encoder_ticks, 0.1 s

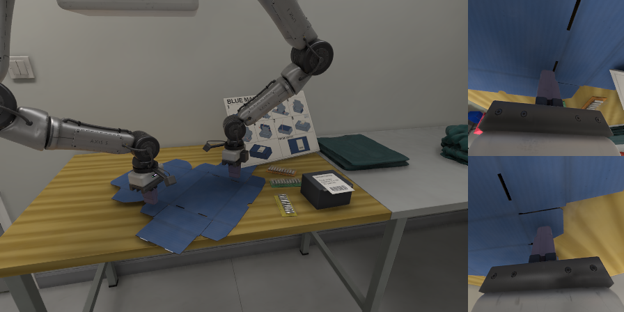R joints 30 11 -127 93 19 -68 -115, 67 -25 48, 0 0 -100, 83 -56 0, 0. L joints -17 48 -81 101 -14 -53 -32, -53 252 47, 0 0 -100, -83 55 0, 0. Torso joints 647. Base. Camera 771 117 480, -91 15 -40, 16 99 -1
2384,2168,604,3106,2264,1275,735,0,1851,2594,1126,3200,1894,1448,1690,0,647,0,0,2048

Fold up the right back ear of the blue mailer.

2372,2159,603,3065,2262,1301,732,1,1860,2580,1126,3161,1899,1473,1684,0,647,0,0,2048
